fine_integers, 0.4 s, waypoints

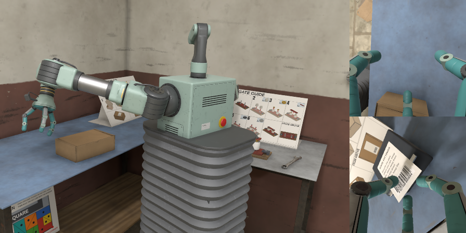R 664 -548 79, 72 22 -66, -63 -19 -75, 36, tips 0 -26 146, 22 12 146, -23 13 147. L 505 435 161, -25 38 -89, 71 70 10, 99, tips 0 58 147, 50 -29 147, -50 -29 147. Base. Camera -792 976 590, 67 -70 -25, -71 -70 6
66405,-54811,7883,-19098,14138,-6447,3571,0,-2615,14632,2195,1247,14615,-2264,1313,14672,50459,43495,16053,-10203,-25250,-3738,9907,0,5779,14680,4952,-2864,14676,-4982,-2893,14673,0,0,0

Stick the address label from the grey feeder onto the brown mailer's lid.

67133,-54600,7962,-19042,14177,-6398,3409,0,-2418,14632,2061,1202,14621,-2056,1215,14675,50393,43486,16108,-10200,-25263,-3736,9886,0,5797,14678,4990,-2875,14674,-4973,-2932,14663,4,45,0
